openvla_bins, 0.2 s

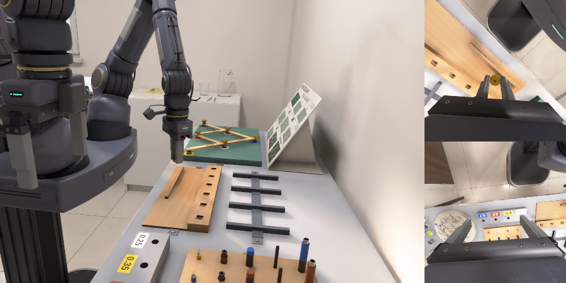R -225 29 444, -4 95 31, 14 -31 94, 110. L -107 48 927, -4 95 31, -52 -29 81, 24. Base. Camera 430, 4 -95 -31

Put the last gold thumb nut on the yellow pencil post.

128 128 128 128 128 128 255 131 118 158 128 102 119 0 128 128 128
